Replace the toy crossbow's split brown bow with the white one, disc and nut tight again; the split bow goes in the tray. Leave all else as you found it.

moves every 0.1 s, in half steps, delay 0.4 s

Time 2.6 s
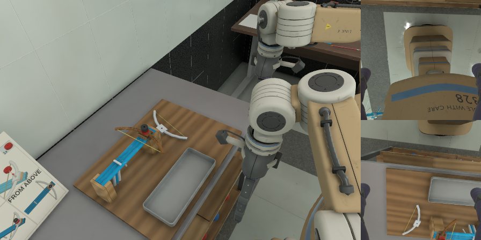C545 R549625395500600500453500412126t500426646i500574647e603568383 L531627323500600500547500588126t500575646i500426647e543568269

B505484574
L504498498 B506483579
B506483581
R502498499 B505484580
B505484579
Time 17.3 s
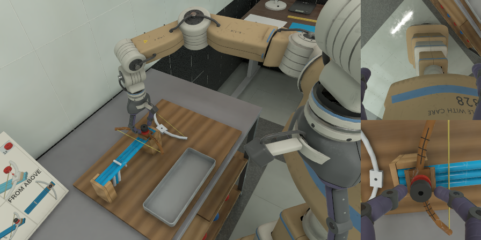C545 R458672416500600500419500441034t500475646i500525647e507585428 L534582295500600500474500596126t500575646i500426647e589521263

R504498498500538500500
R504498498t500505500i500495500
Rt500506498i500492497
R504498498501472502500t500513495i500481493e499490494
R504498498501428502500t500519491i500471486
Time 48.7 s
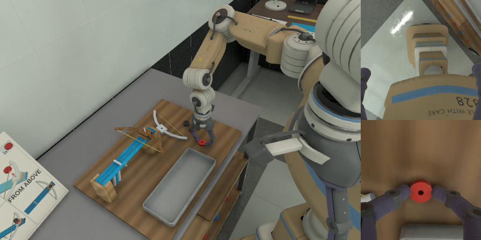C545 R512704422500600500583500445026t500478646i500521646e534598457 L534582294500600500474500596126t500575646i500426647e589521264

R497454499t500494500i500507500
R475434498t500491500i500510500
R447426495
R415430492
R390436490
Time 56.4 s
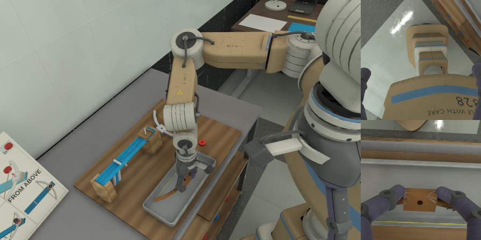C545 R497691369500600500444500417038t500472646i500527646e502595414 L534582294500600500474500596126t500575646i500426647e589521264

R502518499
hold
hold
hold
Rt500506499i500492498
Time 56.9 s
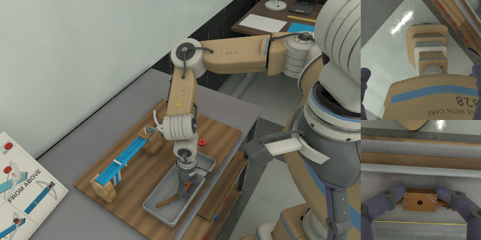C545 R497703370500600500446500416038t500472646i500527646e503602413 L534582294500600500474500596126t500575646i500426647e589521264

Rt500499500i500499500
Rt500498500i500502500
Rt500497500i500503500
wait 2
R502486499t500495500i500506500
R502466499i500506500
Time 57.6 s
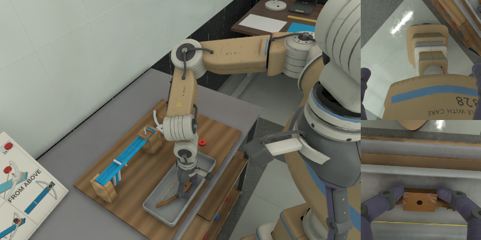C545 R497703370500600500446500416043t500469646i500529646e503602413 L534582294500600500474500596126t500575646i500426647e589521264

R495454518500490500500t500496500
R481456555500472500500
R466460585500456500500e523460571
R459460604500448500500e528458573
R455456610500444500500
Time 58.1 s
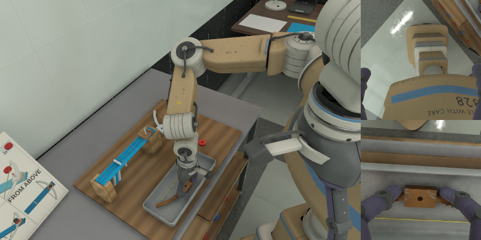C545 R497698370500600500447500415054t500464646i500535646e503599416 L534582294500600500474500596126t500575646i500426647e589521264

R455456610502444499500
R454456613502444499500
R455456610501444502500
R454454613501442502500
R454454613503440501500e515476515
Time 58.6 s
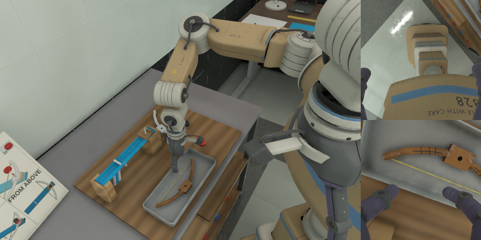C545 R486688395500600499487499401056t500463646i500536646e512589435 L534582295500600500474500596126t500575646i500426647e589521263

R455466610503442501500e506486504
R454482608503444501500e491504491
R464520586503454501500e481526482
R479570551503472501500e474558476
R494594520503488501500
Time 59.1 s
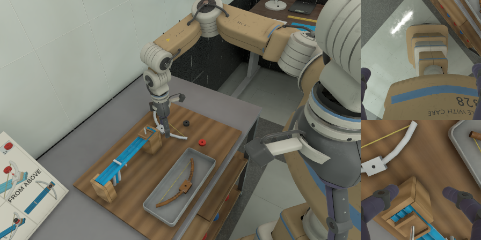C545 R473677425500600499538499408056t500463646i500536646e519583444 L534582295500600500474500596126t500575646i500426647e589521263

R500580504
R503552497
R504522494
hold
hold
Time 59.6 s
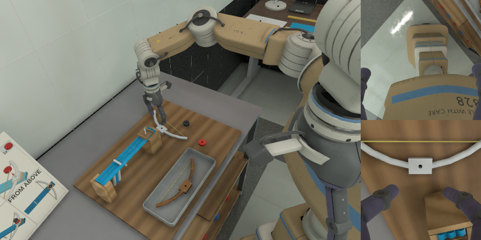C545 R467690441501600499562498422056t500463646i500536646e514595439 L534582295500600500474500596126t500575646i500426647e589521263

hold
R505514502501496502500
R506530504501494502500t500505500i500495500
R505536502500494500500
R504532498t500505500
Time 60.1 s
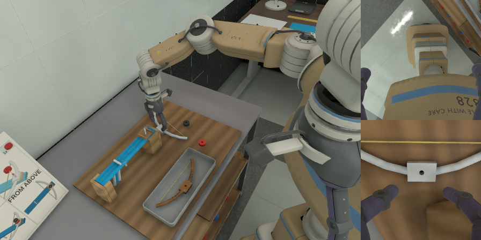C545 R467695441500600499562499422056t500463646i500536646e514597438 L534582294500600500474500596126t500575646i500426647e589521264

R504518498t500505500i500495500
R504504498t500501500i500499500
Rt500506499i500491499
Rt500514497i500480495
Rt500521493i500470489
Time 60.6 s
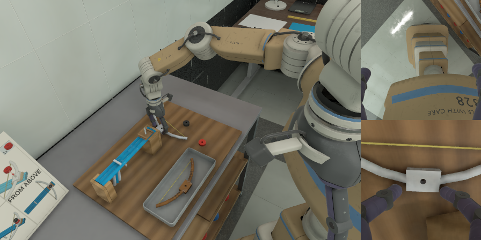C545 R467703442501600499565499424046t500468646i500532646e513602436 L534582294500600500474500596126t500575646i500426647e589521264

Rt500521493i500470489
R504494498t500518495i500475492
R504478498t500515496i500478493
R503456497500502500500t500513496i500480494
R503428497502510499500t500512497i500482495
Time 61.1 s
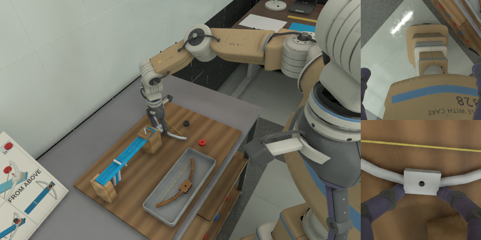C545 R467704442500600499565499424038t500472646i500527646e513602436 L534582294500600500474500596126t500575646i500426647e589521264

R503410492500522500500t500511497i500484496
R501406487500552500500
R500414480499582498500t500510497i500485496
R498424475499598498500i500486496
R497434473499602498500t500509498e492468492
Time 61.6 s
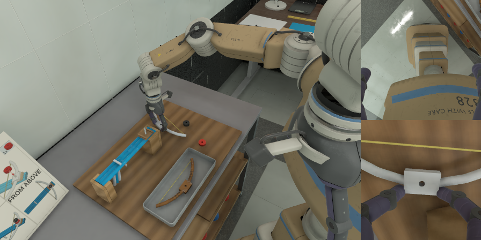C545 R467693441500600500561500421038t500472646i500527646e515594441 L534582295500600500474500596126t500575646i500426647e589521264

R499442474501600497500e490462487
R498446475501602497500t500510498i500485496e491460484
R498456475499602498500e490472483
R498466475500602500500e491484484
R498478475500602500500t500509498i500487497e492488486
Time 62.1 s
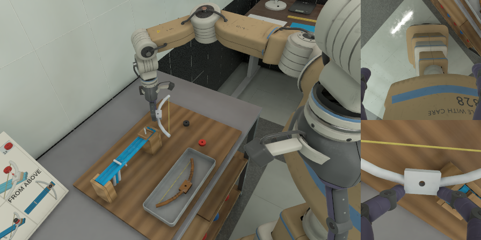C545 R465673436499600500488500401039t500472646i500528646e516586441 L534582295500600500474500596126t500575646i500426647e589521263

R498490475500602500500t500508498i500488497e488496483
R499498474500602500500i500489497e489500485
R499504474500602500500t500507498i500490498e489502485
R498506477500598500500e489506485
R497506479498594501500e489506485
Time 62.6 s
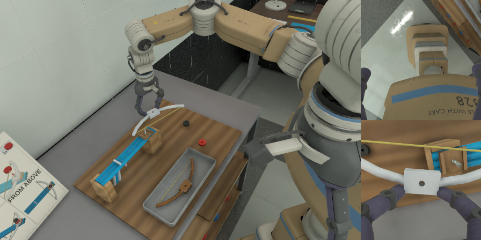C545 R464665430500600500413500450039t500472646i500528646e515581438 L534582295500600500474500596126t500575646i500426647e589521264

R498504481498574501500e489506485
R501502487500552500500t500508498i500488497e493502490
R503500492500528500500e495504494
hold
R504496498500502500500
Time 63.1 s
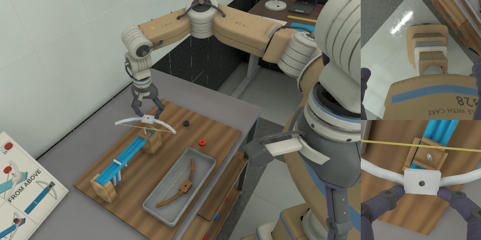C545 R462667424500600500407500536039t500472646i500528647e512581435 L534582294500600500474500596126t500575646i500426647e589521264

hold
R503496497
R495498483
R488500473501502502500
R490504478
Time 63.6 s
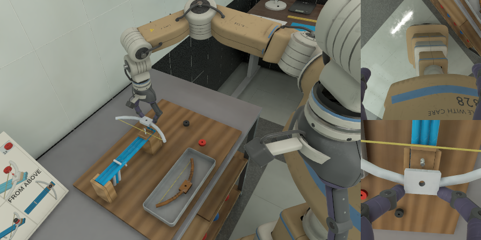C545 R462668423500600500414500552039t500472646i500528647e512582435 L534582295500600500474500596126t500575646i500426647e589521263

R498510490500502500500
R504512498
R504512500
R504516498
R504520498
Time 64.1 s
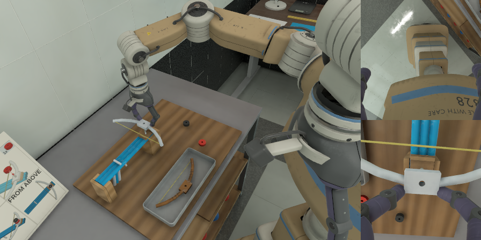C545 R460669419500600500415500553039t500472646i500528647e509583431 L534582294500600500474500596126t500575646i500426647e589521263

R504522498
R504522498
hold
R504500498
hold
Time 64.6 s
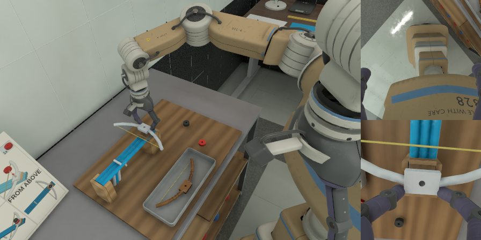C545 R460674419500600500415500553039t500472646i500528647e509586431 L534582294500600500474500596126t500575646i500426647e589521263

hold
R501498497
R501500497
R504504498
R504508498
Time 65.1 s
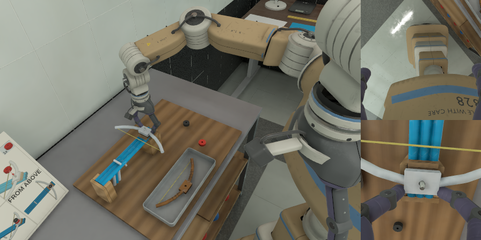C545 R460677419500600500415500553039t500472646i500528647e509587431 L534582294500600500474500596126t500575646i500426647e589521263

hold
hold
hold
Rt500504499i500494499
Rt500499500i500499500
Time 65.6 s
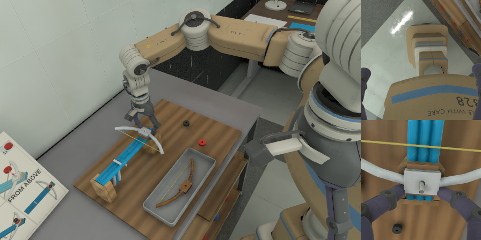C545 R460679419500600500415500553039t500472646i500528647e508588430 L534582295500600500474500596126t500575646i500426647e589521263

Rt500498500i500502500
Rt500497500i500504500
hold
Rt500498500i500502500
hold
hold
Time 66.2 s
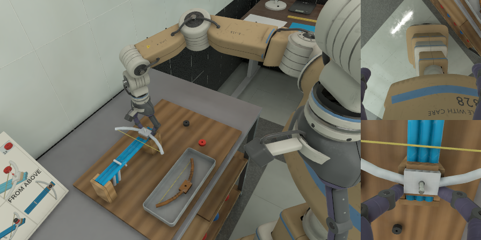C545 R460679419500600500415500553044t500470646i500530647e508588430 L534582294500600500474500596126t500575646i500426647e589521263

R504490498t500495500i500505500
R504478498
R504464498i500504500
R504452498
R527464501500494500500
R567498503500482500500e536494556
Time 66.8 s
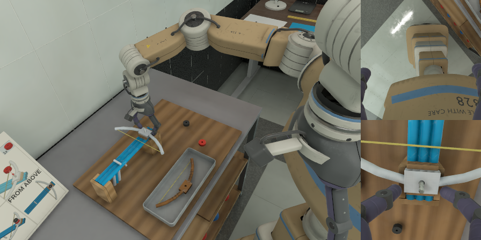C545 R460677419500600500415500553054t500465646i500535647e509587430 L534582294500600500474500596126t500575646i500426647e589521263

R603524505500472500500t500505500i500495500e553506575 Le498504505
R625536506500468500500e566516580
R632540507499466498500t500505500i500495500e567524573
R632540507499466498500t500501500i500498500
R627544505499466498500t500507499i500490498
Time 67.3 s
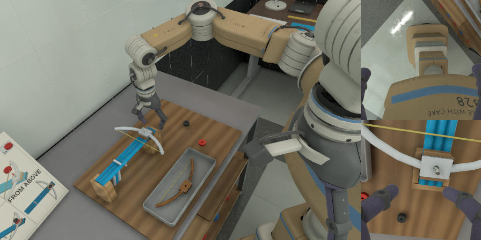C545 R471674420499600500410499543055t500464646i500536647e516584441 L534582295500600500474500596126t500575646i500426647e589520263

R622550505499468498500t500501500i500498500
R596554505499474498500t500509498i500487497
R558558503499486498500t500499501i500502501
R524544500499494498500
R508518499t500496501
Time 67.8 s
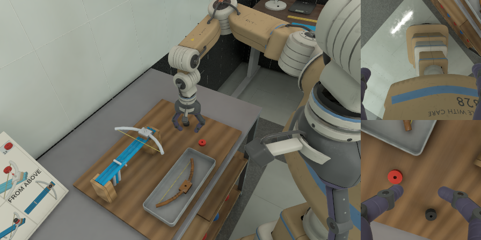C545 R504686422499600500401499513038t500472646i500527646e535591457 L534582294500600500474500596126t500575646i500426647e589521263

hold
hold
R502496499
hold
hold
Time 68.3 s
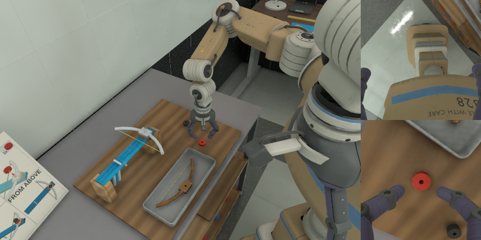C545 R512695422500600500400500506041t500471646i500528647e536594458 L534582294500600500474500596126t500575646i500426647e589521263

R499498498
hold
hold
hold
R502514499
R500530500t500505500i500494500
